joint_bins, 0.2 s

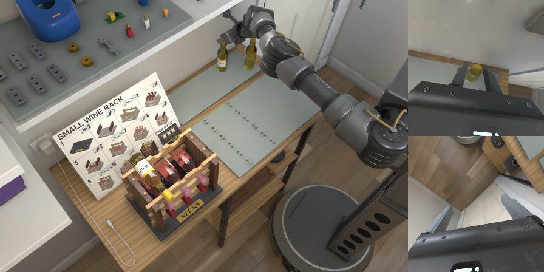R joints 141 54 -141 119 -71 21 -172, 431 -421 291, 0 0 -100, 68 74 0, 110. L joints 91 -11 -109 40 -47 -14 -47, 781 -44 195, 66 -12 -74, -18 -98 0, 38. Torso joints 875. Base. Camera 135 903 1216, 34 -42 -84, -78 -62 0

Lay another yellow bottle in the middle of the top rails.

128 128 128 128 128 128 128 255 127 128 128 128 128 128 128 87 128 128 128 128
